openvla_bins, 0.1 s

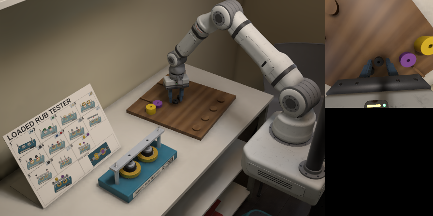R 63 -43 2042, -1 81 59, -97 13 -20, 40. Base. Camera 1203, 1 -81 -58

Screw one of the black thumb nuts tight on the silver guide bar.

128 129 128 128 128 128 92 128 128 128
